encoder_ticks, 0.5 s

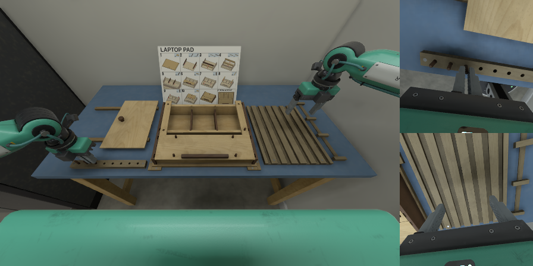R joints 116 68 -114 105 -81 88 36, 540 -417 128, 0 0 -100, -1 -100 0, 90. L joints 87 92 -94 134 -95 84 42, 367 421 35, 0 0 -100, 0 -100 0, 7. Torso joints 586. Base. Head 0 52. Camera 129 0 505, 62 0 -79, 0 -100 0
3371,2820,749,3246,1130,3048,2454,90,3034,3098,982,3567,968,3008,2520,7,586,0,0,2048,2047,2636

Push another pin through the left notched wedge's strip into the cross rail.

3371,2820,749,3245,1130,3048,2453,90,3069,2962,1052,3562,1039,3087,2649,0,586,0,0,2048,2047,2636
